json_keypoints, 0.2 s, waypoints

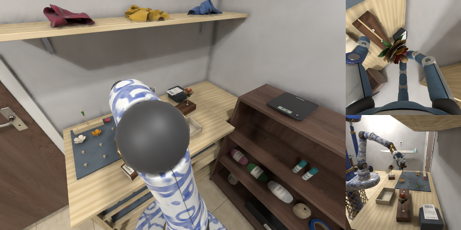R 561 -189 1128, 54 -65 -53, 34 -41 85, 61, tips 0 -83 146, 14 8 149, -14 7 148. Base. Camera 7 98 1504, 60 -48 -65, -62 -78 0
{"arm": {"points": [496.3, -111.0, 1192.3, 547.7, -172.4, 1094.2, 575.0, -205.6, 1162.5], "thumb": [0.0, -82.9, 145.6], "index": [14.3, 7.8, 149.3], "middle": [-14.1, 7.1, 148.3]}, "base": [0.0, 0.0, 0.000]}

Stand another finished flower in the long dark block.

{"arm": {"points": [495.8, -110.6, 1192.6, 549.8, -175.0, 1100.8, 572.1, -202.1, 1156.7], "thumb": [0.0, -82.5, 145.5], "index": [10.5, 7.1, 148.2], "middle": [-10.4, 6.6, 147.0]}, "base": [0.3, -8.4, 0.009]}
